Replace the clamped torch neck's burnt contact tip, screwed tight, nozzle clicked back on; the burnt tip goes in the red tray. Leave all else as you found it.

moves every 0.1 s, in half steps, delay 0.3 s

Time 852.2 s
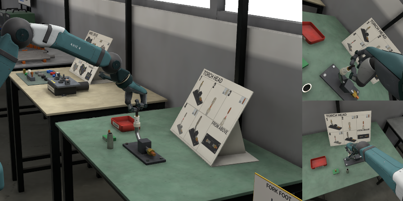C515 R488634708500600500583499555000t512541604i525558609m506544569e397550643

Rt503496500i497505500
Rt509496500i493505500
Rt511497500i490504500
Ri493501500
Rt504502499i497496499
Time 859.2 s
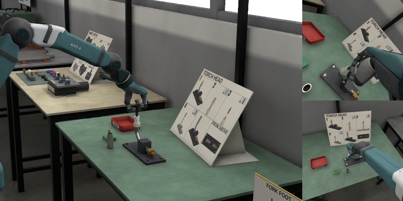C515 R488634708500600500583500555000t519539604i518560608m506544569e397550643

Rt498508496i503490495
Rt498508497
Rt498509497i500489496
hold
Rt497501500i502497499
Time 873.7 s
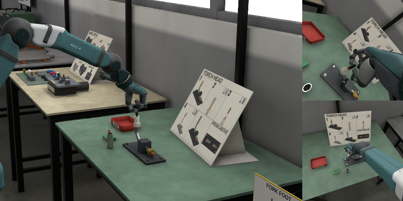C515 R488634708500600500583500555000t507540605i528559607m507545569e397550643

Rt507500499i495499499
Rt503505498i499493498
Rt501510497i501490497
Rt499509497i502490497
Rt498507498
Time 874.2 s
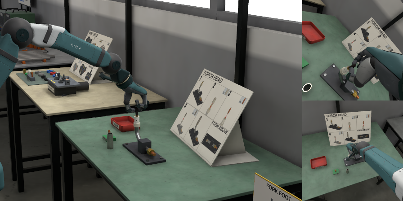C515 R488634708500600500583500555003t519535604i518563607m507545569e397550643

hold
Rt498507497
Rt498507496i502491496
Rt498508496i503490496
Rt498509496
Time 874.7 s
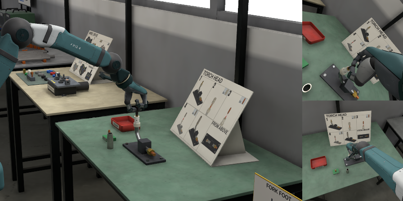C515 R488634708500600500583500555000t517540604i519560608m507545569e397550643

Ri501490496
Ri499490496
Rt497501500i501497499
Rt496500500i502500499
Rt495498500i503502500
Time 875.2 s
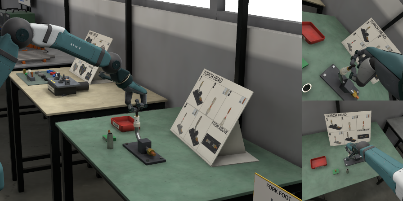C515 R488634708500600500583499555000t512541604i525558608m507545569e397550643

Rt498496500i502503500
Rt503495500i498505500
Rt508495500i492505500
Rt511497500i490504500
Ri493501500
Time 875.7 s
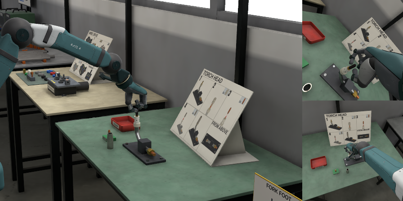C515 R488634708500600500583500555000t507539604i528559607m507545569e397550643

Rt504503499i497495499
Rt501508498i500491498
Rt500510497i501489497
Rt499507498
Ri502491496
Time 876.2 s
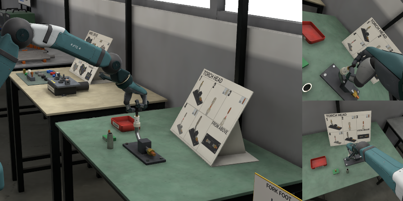C515 R488634708500600500583500555003t519536604i518562607m507545569e397550643

Rt498507497
Rt498507496i503491495
Rt497508496
Ri503490495
Rt499509497i502490496
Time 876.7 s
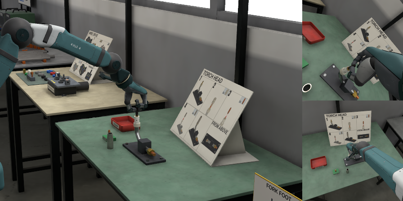C515 R488634708500600500583500555000t517540605i519560608m507545569e397550643

Rt499509497i500489496
hold
Rt496500500i502498499
Rt495498500i504501499
Rt496497500
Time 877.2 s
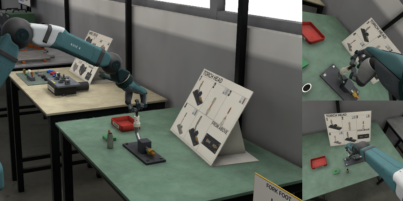C515 R488634708500600500583499555000t512542605i525558609m507545569e397550643

Rt501495500i500504500
Rt507495500i494505500
Rt511496499i490505499
Rt509498499i491502499
Rt505501499i495498499
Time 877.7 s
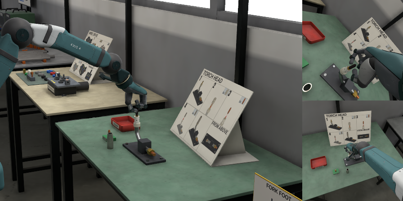C515 R488634708500600500583500555000t507539605i528559608m507545569e397550643

Rt502506498i500493498
Rt501510497i502490497
Rt499508498i502490498
Ri501491497
Rt498507497i501491496
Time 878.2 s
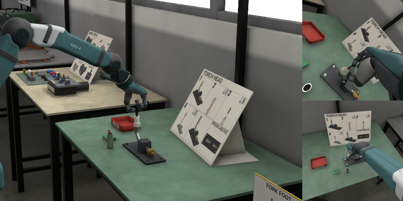C515 R488634708500600500583500555000t519539603i518561606m507545569e397550643

Ri502491496
Rt498508496i503491496
Rt498508496i503490496
Rt498509496i502490496
Ri501490496
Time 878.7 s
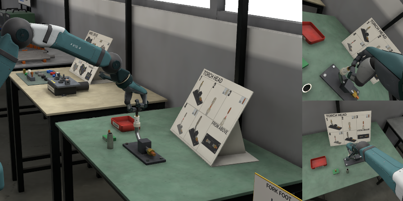C515 R488634708500600500583500555000t517540605i519560608m507545569e397550643

Rt500509497i500490496
Rt497502500i502497499
Rt495499500i503500499
Rt495497500i502502499
Rt499495500i501504500
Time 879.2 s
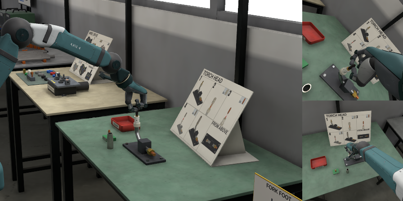C515 R488634708501600500583499555000t512541605i526558608m507545569e397550643

Rt504495500i496505500
Rt510496500i492505500
Rt511497500i491504500
Rt507499500i494500500
Rt503504499i498495499
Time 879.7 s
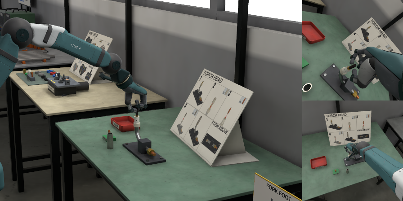C515 R488634708500600500583500555000t508538604i527561607m507545569e397550643

Rt501509497i501490497
Rt500510497i501490497
Rt499507497
Rt499507497
Rt498507497i502491496
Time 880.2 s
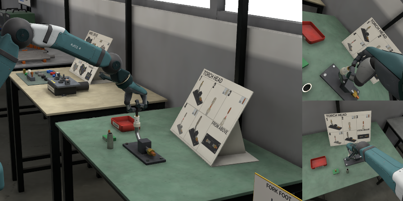C515 R488634708500600500583500555000t519539604i519560607m507545569e397550643

Ri503491496
Rt498508497
Ri503490496
Rt499509497
Ri501489495
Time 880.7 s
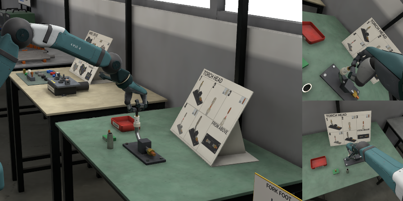C515 R488634708500600500583500555000t516540604i519560608m507545569e397550643

hold
Rt496499500i502499499
Rt495497500i502502500
Rt497496500i502504500
Rt502495500i499505500
